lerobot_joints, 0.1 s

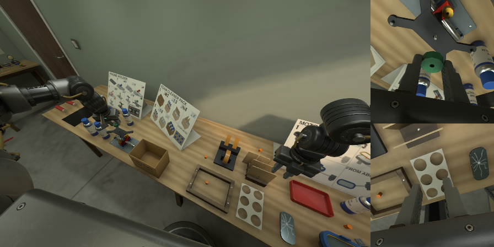R joints 111 44 -118 129 -71 3 12, 420 -291 241, 0 0 -100, -34 -94 0, 31. L joints 100 68 -113 96 -64 -11 139, 529 546 200, 28 12 -95, -38 93 0, 30. Torso joints 828. Base. Camera 130 20 725, 68 17 -71, 24 -97 0
{"right_j1.pos": 110.6, "right_j2.pos": 43.6, "right_j3.pos": -117.9, "right_j4.pos": 129.0, "right_j5.pos": -70.7, "right_j6.pos": 3.1, "right_j7.pos": 12.1, "right_grip.pos": 28, "left_j1.pos": 100.1, "left_j2.pos": 67.8, "left_j3.pos": -113.3, "left_j4.pos": 95.7, "left_j5.pos": -64.2, "left_j6.pos": -11.1, "left_j7.pos": 138.9, "left_grip.pos": 27, "t1.pos": 827.9, "forward.pos": 0.0, "left.pos": 0.0, "turn_left.pos": 0.0}

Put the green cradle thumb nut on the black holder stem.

{"right_j1.pos": 110.6, "right_j2.pos": 43.6, "right_j3.pos": -117.9, "right_j4.pos": 129.0, "right_j5.pos": -70.7, "right_j6.pos": 3.1, "right_j7.pos": 12.1, "right_grip.pos": 28, "left_j1.pos": 96.3, "left_j2.pos": 67.5, "left_j3.pos": -113.5, "left_j4.pos": 94.8, "left_j5.pos": -60.2, "left_j6.pos": -12.8, "left_j7.pos": 138.5, "left_grip.pos": 0, "t1.pos": 828.0, "forward.pos": -0.1, "left.pos": 0.0, "turn_left.pos": 0.0}
